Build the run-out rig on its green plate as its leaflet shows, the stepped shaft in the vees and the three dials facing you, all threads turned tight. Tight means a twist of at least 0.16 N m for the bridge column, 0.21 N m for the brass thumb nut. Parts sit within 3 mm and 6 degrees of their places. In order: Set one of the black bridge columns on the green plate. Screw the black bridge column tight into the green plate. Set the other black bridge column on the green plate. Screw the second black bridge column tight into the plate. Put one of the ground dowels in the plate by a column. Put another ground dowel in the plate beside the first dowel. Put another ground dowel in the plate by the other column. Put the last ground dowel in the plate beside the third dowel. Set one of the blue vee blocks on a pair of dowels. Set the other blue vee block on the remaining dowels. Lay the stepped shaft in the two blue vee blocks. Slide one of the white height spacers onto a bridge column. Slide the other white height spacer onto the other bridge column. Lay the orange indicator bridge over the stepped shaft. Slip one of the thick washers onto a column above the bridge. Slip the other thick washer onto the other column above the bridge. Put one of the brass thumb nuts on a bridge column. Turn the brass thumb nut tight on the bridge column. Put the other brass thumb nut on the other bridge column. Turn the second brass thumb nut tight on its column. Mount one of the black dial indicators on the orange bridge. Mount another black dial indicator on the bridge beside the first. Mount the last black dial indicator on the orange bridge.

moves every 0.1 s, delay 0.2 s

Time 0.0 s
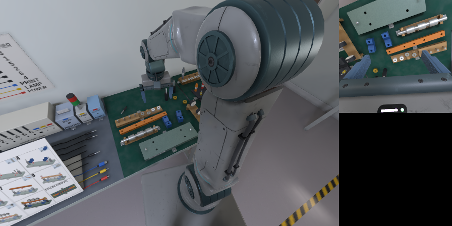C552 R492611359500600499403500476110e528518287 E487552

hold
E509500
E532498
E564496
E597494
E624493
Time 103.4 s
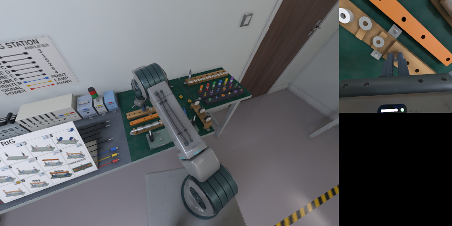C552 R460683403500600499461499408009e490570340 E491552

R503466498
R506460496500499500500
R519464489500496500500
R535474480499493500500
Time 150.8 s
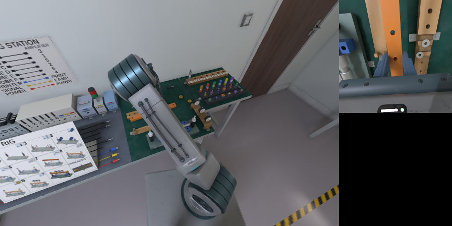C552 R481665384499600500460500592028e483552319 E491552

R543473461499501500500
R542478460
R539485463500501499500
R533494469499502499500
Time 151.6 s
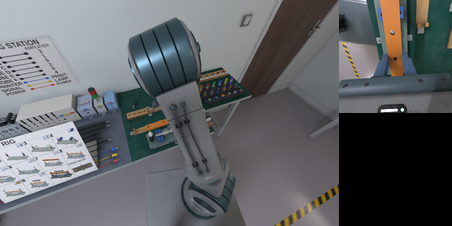C552 R509651358499600499463500593028e504528299 E491552

R501499500
hold
hold
R499501500
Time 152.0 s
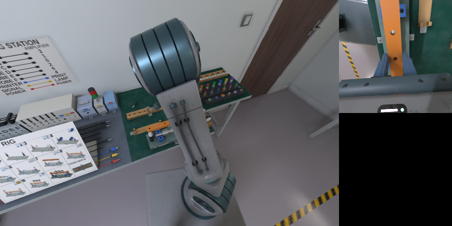C552 R511653357499600499463500593028e504528300 E491552

R499503500
R500505500
R500505500
R500504500
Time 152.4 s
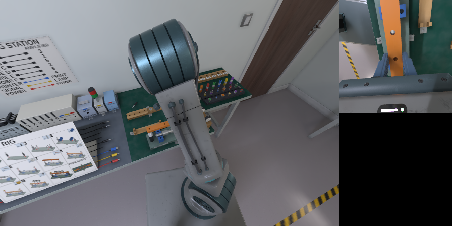C552 R511654357499600499463500593028e503529301 E491552

R500504500
R500505499
R500505499
R500505500
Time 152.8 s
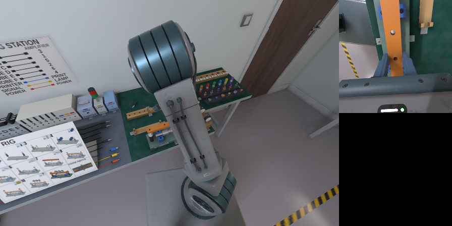C552 R511657357499600499463500593028e503530302 E491552

R500504500
R501504500
R501504500
R500505500
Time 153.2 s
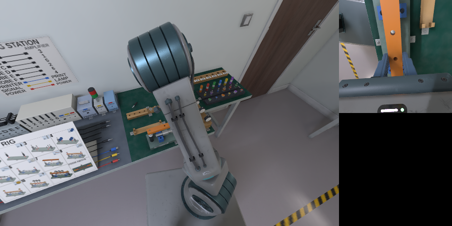C552 R510660357499600499463500593028e502531304 E491552

R500505500
R500505499
R500504499
R500504500
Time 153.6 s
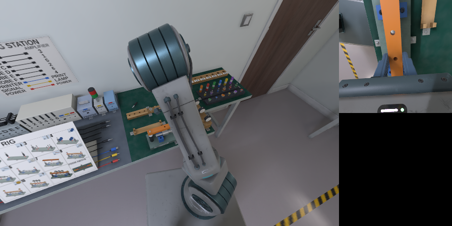C552 R511662358499600499463500593028e501532306 E491552

R500503500
hold
R500499500
hold
hold
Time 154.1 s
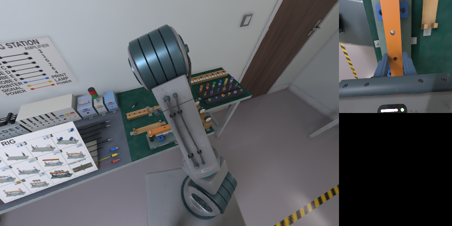C552 R510664357499600499463500593028e501533308 E491552

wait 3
R500500500500500500510
R500500500500500500508
hold
hold
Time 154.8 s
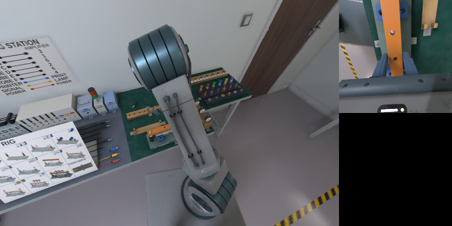C552 R510664357499600499463500593038e501533308 E491552

R501495500
R501484500
R498474502
R494471507
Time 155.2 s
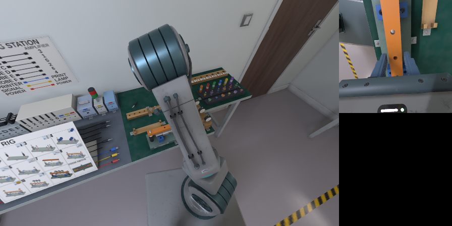C552 R511662357499600499463500593036e501533307 E491552

R487478517
R477493530
R469508540
R465520544
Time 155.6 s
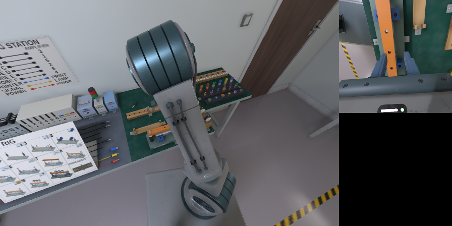C552 R506652363499600500463500593036e502529301 E491552

R464527545
R464530545
R464531546
R464530546
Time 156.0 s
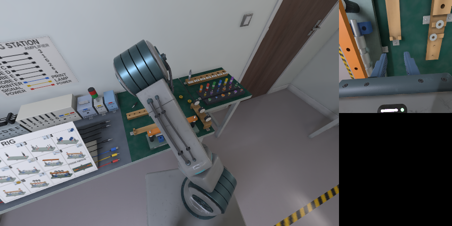C552 R492661381499600499463501593036e491542313 E491552

R466530544
R469530539
R475527531
R485523520
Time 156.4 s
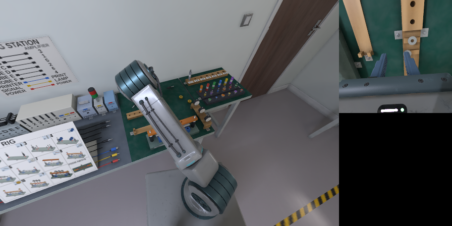C552 R477673400500600498463501593036e482561327 E491552

R492516511e495519507
hold
R499501501
hold
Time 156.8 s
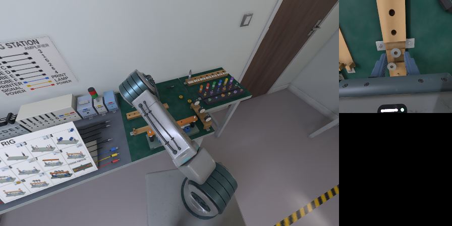C552 R471682407499600499462501593036e479575334 E491552

hold
R500506500
R501511499
R501511500
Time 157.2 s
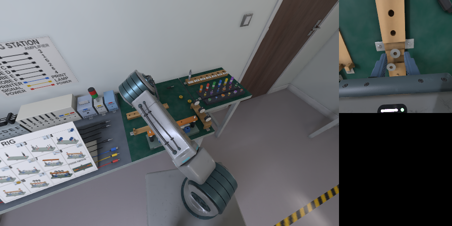C552 R471682407499600499463501593036e479575334 E491552

R500508500
R500505500
R500502500500500500464
hold
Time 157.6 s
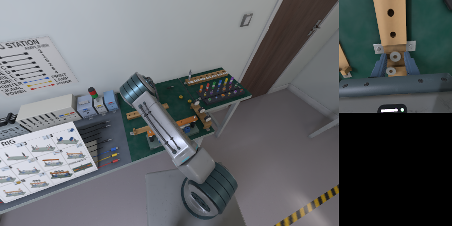C552 R471687407499600499463501593036e478577335 E491552

hold
hold
R501498499
R501487498
R501474495500499500500
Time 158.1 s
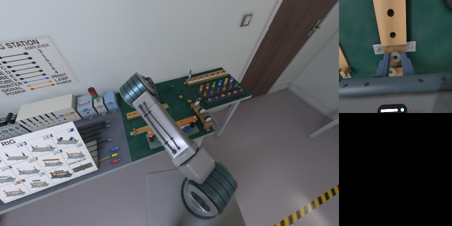C552 R471687407499600499463500593023e478578335 E491552

R502462482500495500500
R504456466500492500500
R506458451500489500500
R507465442500486499500
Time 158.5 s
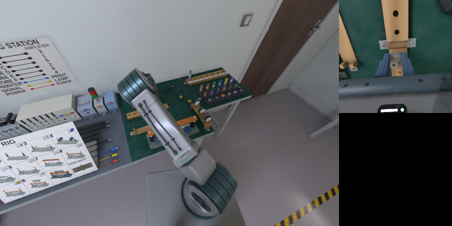C552 R471677403499600499460500592023e479569331 E491552

R507471438499485499500
R507474436499485499500
R508476436499485499500e519461454
R508478436499485500500e523464455
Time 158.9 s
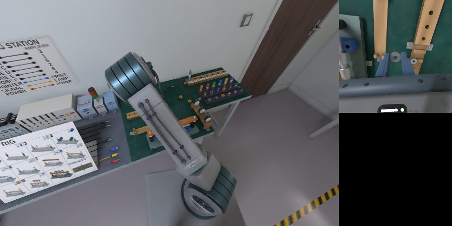C552 R473663384499600500445499584023e484547313 E491552

R507484441499485500500
R507492449500487499500
R505504465500492499500
R502512481499496500500
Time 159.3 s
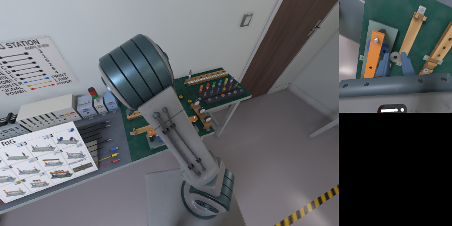C552 R477652355499600500427499568023e494531295 E491552

R501510493499498500500
hold
hold
hold
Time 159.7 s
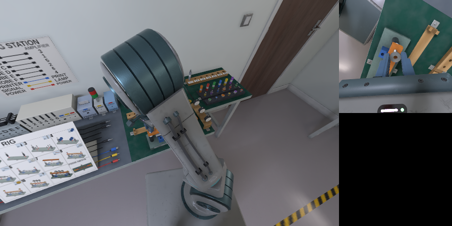C552 R478655344500600499421500562023e496529291 E491552

R499501501
R499502500
R500504500
R500506500
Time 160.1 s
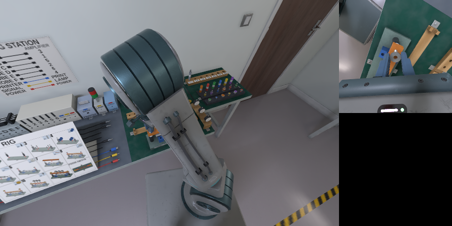C552 R478655344499600499421500562023e496529291 E491552

R500506500
R500505500
R500505500
R500506500
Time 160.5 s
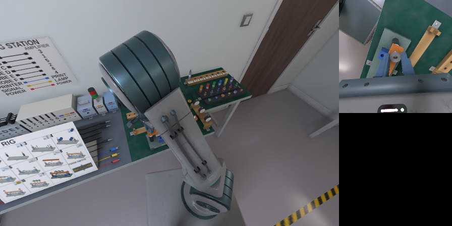C552 R478658344499600499421500562023e495530292 E491552

R500506500
R500505500
R501505500
R501505500
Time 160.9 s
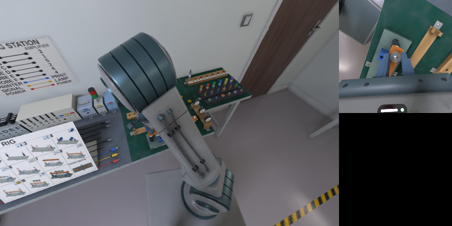C552 R478660344499600499421500561023e494531294 E491552

R500503500
R500500500
hold
hold
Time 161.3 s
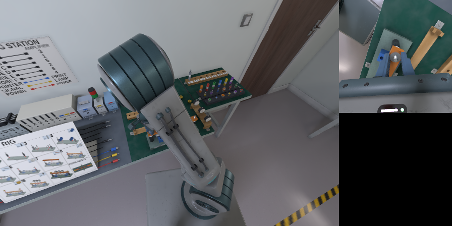C552 R478662344499600499421500562023e493532295 E491552

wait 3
R500500500500500500510
R500500500500500500508
R500499500
R500492501
R500482502
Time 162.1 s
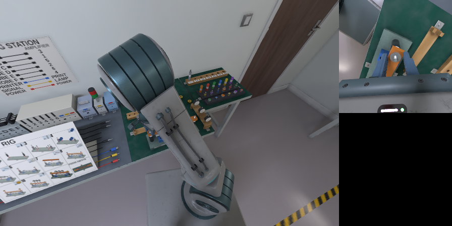C552 R478662344499600499421500562033e493532295 E491552

R500478509500498500500
R501480519500495500505
R502493534500492500500
R502506547500489500500
